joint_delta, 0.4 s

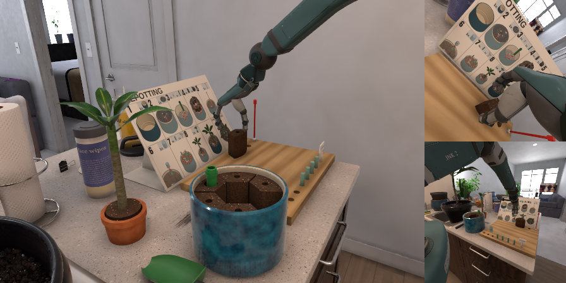R joints -21 50 79 18 -9, 689 258 1055, -3 -11 -99, 88 48 -7, 71, tips 15 4 124, 24 90 126, 6 90 125. Torso joints 790. Base. Camera -84 759 1358, 82 -45 -36, -49 -87 -3

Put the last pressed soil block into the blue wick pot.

R545532480443483500t500501500i500500500m500500500 B500500500
